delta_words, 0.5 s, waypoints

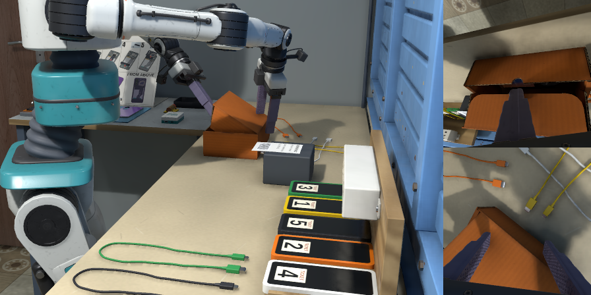R 126 357 1514, -7 94 34, 21 35 -91, 90. L -23 343 1541, 55 70 -44, 41 23 88, 0. Base. Camera 441, 0 28 96, 100 0 0

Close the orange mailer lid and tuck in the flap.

R left 4 down 16 near 1 tipnear 1 ccw 1 close 1 L left 1 down 15 away 1 tipaway 0 B500500500
